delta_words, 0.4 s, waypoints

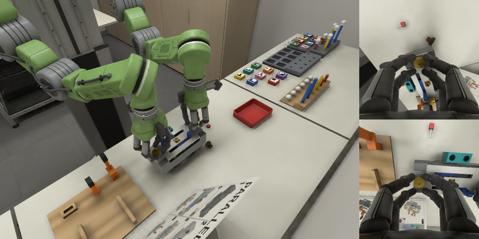R -98 476 367, 0 100 0, 69 0 72, 12, tips 19 -14 147, 18 14 146, -18 14 146, -18 -14 147. L 22 475 475, 0 100 -1, 38 -1 -93, 12, tips 18 14 146, 18 -14 146, -18 -14 147, -18 14 146. Base. Camera 582, -4 69 72, 100 6 0

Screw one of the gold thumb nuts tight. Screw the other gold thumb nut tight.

R down 8 ccw 7 open 1i500500500m500500500r500500499 L down 8 ccw 7 open 1t500500500i500500500m500500500r500500500 B500500500
